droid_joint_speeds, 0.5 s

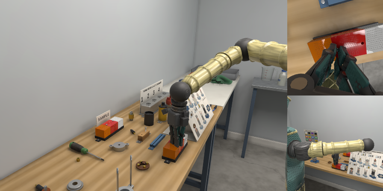R joints 92 57 67 125 79 73 99, 574 -223 935, 0 0 -100, -49 -87 1, 8. Torso joints 772. Camera 284 647 1435, 45 -84 -31, -88 -48 3

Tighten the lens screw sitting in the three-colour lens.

[-0.09, -0.02, 0.11, -0.05, 0.00, 0.04, 1.91, 0.94, 0.001]
